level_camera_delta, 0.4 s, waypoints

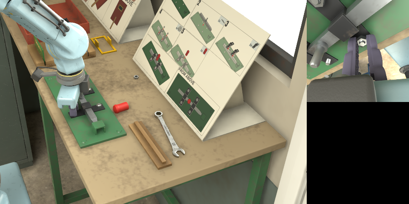R -188 721 936, 1 100 1, -3 1 -100, 12. Camera 1667, 1 60 80, 100 -2 0

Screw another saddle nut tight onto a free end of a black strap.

R504500498501600501488
